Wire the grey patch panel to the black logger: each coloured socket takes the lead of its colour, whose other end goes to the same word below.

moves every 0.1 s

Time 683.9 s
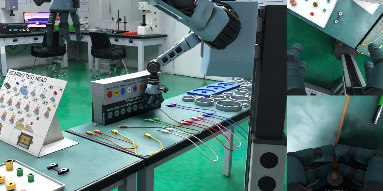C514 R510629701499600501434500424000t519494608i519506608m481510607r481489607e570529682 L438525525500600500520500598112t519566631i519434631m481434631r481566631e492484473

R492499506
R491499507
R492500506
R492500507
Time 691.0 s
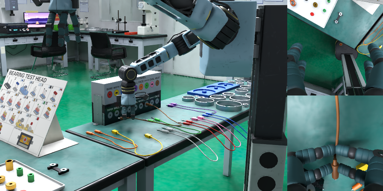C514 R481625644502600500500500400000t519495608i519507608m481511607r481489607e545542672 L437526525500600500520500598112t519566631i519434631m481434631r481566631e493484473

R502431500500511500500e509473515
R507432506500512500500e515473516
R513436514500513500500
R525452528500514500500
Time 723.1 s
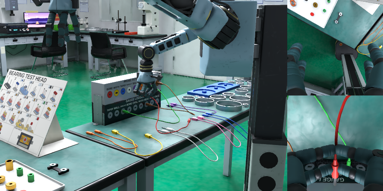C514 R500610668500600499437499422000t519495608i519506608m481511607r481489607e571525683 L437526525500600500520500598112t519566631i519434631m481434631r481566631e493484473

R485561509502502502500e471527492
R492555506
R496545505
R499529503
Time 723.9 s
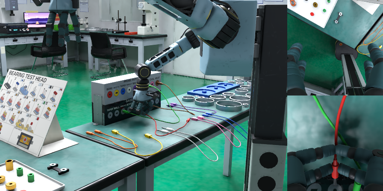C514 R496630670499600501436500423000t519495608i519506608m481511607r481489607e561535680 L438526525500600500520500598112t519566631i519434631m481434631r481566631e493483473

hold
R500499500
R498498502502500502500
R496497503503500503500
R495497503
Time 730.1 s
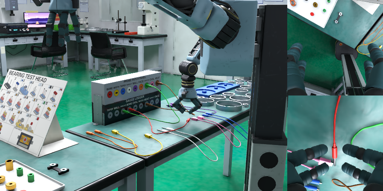C514 R550625664501600499406501533021t519482609i519519609m481519609r481482609e592509681 L438526525500600500520500598112t519566631i519434631m481434631r481566631e492483473

R500508499
R500516498499500501500
R501524497499499501500
R501526496499499502500
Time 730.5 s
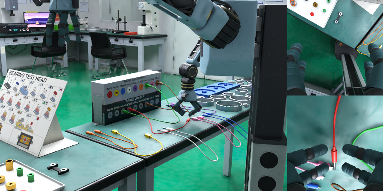C514 R549629663500600498405501533021t519482609i519519609m481519609r481482609e590512681 L437526525500600500520500598112t519566631i519434631m481434631r481566631e492483473

R502524497
R502520498t500505500i500495500m500495500r500505500
R501516499500500500500
R501513499t500505500i500495500m500495500r500505500
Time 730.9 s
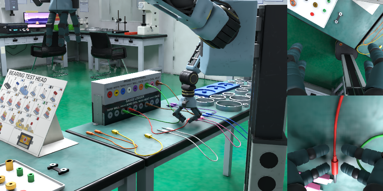C514 R550637663499600498405500532015t519485609i519516609m481516609r481484609e586517682 L437526525500600500520500598112t519566631i519434631m481434631r481566631e492483473

R501508499t500505500i500495500m500495500r500505500
R501504499t500505500i500495500m500495500r500505500
R501503499t500505500i500495500m500501501r500499501
Rt500505500i500495500
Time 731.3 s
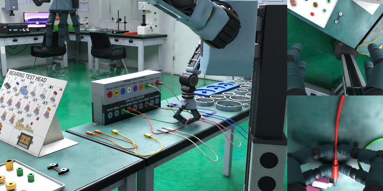C514 R550638663499600498405500532003t519491609i519510609m481513608r481488608e585518683 L438526525500600500520500598112t519566631i519434631m481434631r481566631e492483473

Rt500505500i500495500
Rt500505500i500495500
Rt500503500i500497500
Rt500504496i500493495m500493496r500507496
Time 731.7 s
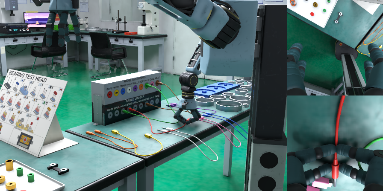C514 R549638663499600498405500532000t519494609i519508609m481513608r481487608e585518683 L438526525500600500520500598112t519566631i519434631m481434631r481566631e492483473

Rt500508492i500486488m500486490r500514490
Rt500512489i500482483m500482485r500518485
Rm500483487r500517487
Rt500511491i500483485m500484488
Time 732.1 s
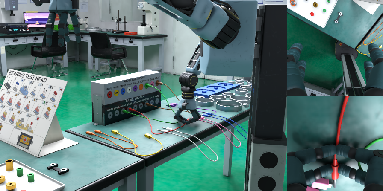C514 R549639663499600498405500532000t519495608i519507608m481511607r481489607e585518683 L437526525500600500520500598112t519566631i519434631m481434631r481566631e492483473

Rt500510491r500516488
hold
R501495500
R502483499
R502466499500497500500
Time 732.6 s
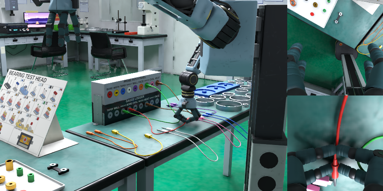C514 R550636663499600498405500532000t519495608i519507608m481511607r481489607e586517682 L437526526500600500520500598112t519566631i519434631m481434631r481566631e492483473

R503449497500493500500m500484487r500516487
R503437497500488500500
R503430496500483500500e537453481
R495432498501479500500
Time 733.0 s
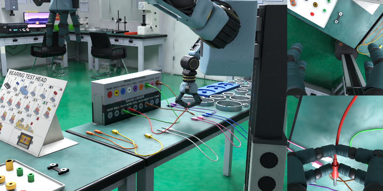C514 R550616662499600498402500519000t519495608i519507608m481511607r481489607e596504679 L438526525500600500520500598112t519566631i519434631m481434631r481566631e492483473

R481439500501477500500
R466451497501475500500
R452464487500473499500
R443477477500472499500
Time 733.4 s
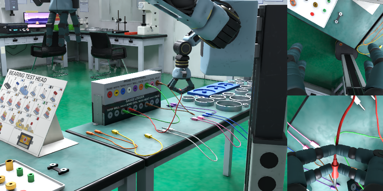C514 R539600661500600499400500490000t519495608i519507608m481511607r481489607e599499676 L438526525500600500520500598112t519566631i519434631m481434631r481566631e492483473

R437487473501471500500
R434493474501472501500
R433496477501472501500
R432498479501473501500
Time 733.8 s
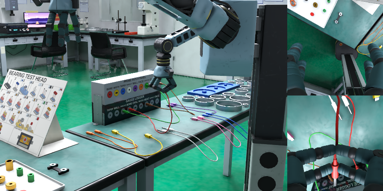C514 R517598653501600500409501459000t519495608i519507608m481511607r481489607e584514683 L437526525500600500520500598112t519566631i519434631m481434631r481566631e492483473

R431499480501473501500
R431499480501474501500
R431499480501476502500e436536487
R432501482501478502500
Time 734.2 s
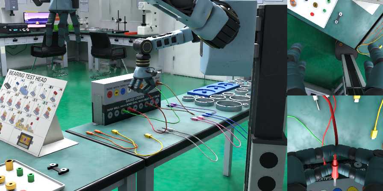C514 R494598647500600501424501435000t519495608i519507608m481511607r481489607e564529682 L437526525500600500520500598112t519566631i519434631m481434631r481566631e492483473

R435505485501481502500
R445512491501485501500
R458518499
R474518504
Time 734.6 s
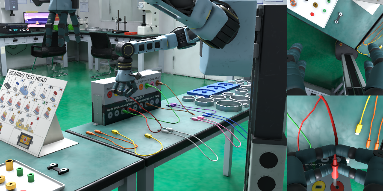C514 R476602644500600501436501423000t519495608i519507608m481511607r481489607e547536675 L437526525500600500520500598112t519566631i519434631m481434631r481566631e493483473

R488513504
R497506503500499502500
hold
hold
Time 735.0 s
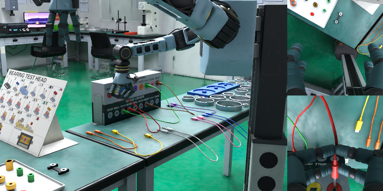C514 R474605645499600501437500423000t519495608i519507608m481511607r481489607e545538674 L438526525500600500520500598112t519566631i519434631m481434631r481566631e493483473

hold
hold
R499499501501501501500
R498498503502502502500
R496498504
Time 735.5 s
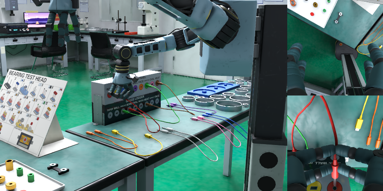C514 R473604646497600502436500423000t519495608i519507608m481511607r481489607e545538674 L437526525500600500520500598112t519566631i519434631m481434631r481566631e493483473

R496499504
R495499504
R495499504
R495499504
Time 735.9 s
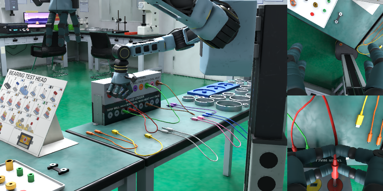C514 R471604647497600503435500424000t519495608i519507608m481511607r481489607e544538674 L437526525500600500520500598112t519566631i519434631m481434631r481566631e493483473

R495499504
R496499505
R496499505
R496499505
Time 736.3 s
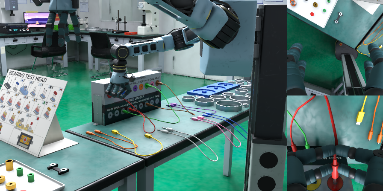C514 R470604649497600503436500424000t519495608i519506608m481511607r481489607e543538673 L437526525500600500520500598112t519566631i519434631m481434631r481566631e493483473

R495499505
R494499505
R494500506
R494500506
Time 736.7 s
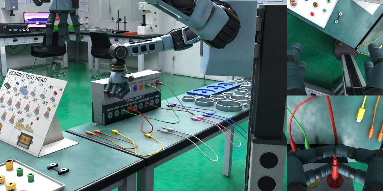C514 R468604650497600503436500424000t519495608i519506608m481511607r481489607e542538672 L438526525500600500520500598112t519566631i519434631m481434631r481566631e493483473

R494499506
R493500507
R492500508
R492500508
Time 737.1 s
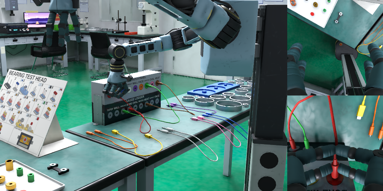C514 R466604652497600503436500424000t519495608i519506608m481511607r481489607e541538672 L438526525500600500520500598112t519566631i519434631m481434631r481566631e492483473

R493500508
R493500507
R492500508
hold
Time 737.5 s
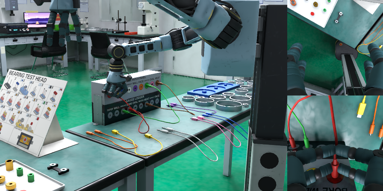C514 R466604652497600503436500423000t519495608i519506608m481510607r481489607e540538671 L438525524500600500520500598112t519566631i519434631m481434631r481566631e492483473

R492500508
R499501502
hold
hold
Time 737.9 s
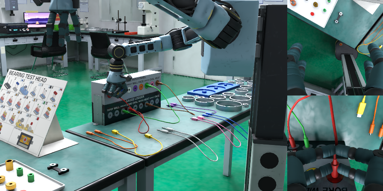C514 R466604652496600504435500424000t519495608i519506608m481510607r481489607e540538671 L438526525500600500520500598112t519566631i519434631m481434631r481566631e492483473

hold
hold
hold
R499501502t500509492i500485487m500486488r500515488
Rt500502496i500493493m500493494r500508494
